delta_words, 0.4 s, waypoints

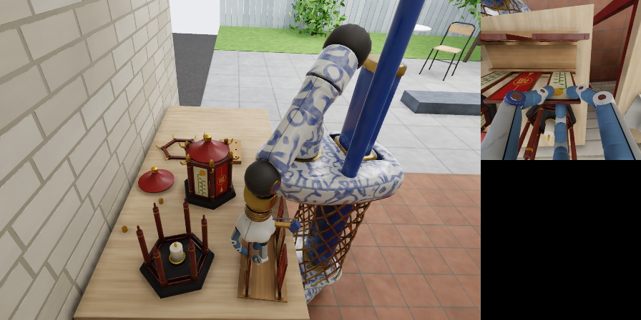R 58 606 420, -1 100 2, -56 1 -83, 23, tips 0 -20 146, 16 9 145, -17 9 145. Base. Camera 765, 3 60 80, 100 -4 0

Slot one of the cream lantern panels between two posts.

R left 1 tipaway 0 close 2t500503501i499500501m502499501 B500500500
